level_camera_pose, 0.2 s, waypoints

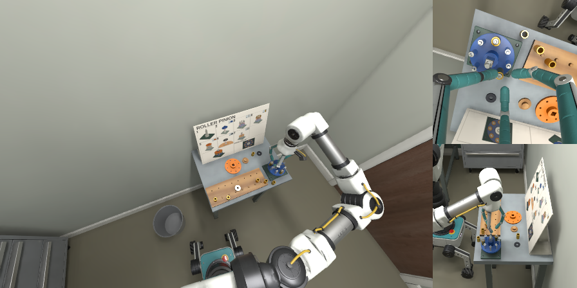R 311 791 365, 0 100 1, -99 0 -17, 25, tips 0 -19 200, 16 9 200, -16 9 200. Base. Camera 1723, 0 86 52, 100 0 0
R578698341500600501401500483025t500500500i500500500m500500500 B500500500

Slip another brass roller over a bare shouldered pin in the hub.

R579705329500600500404500473025
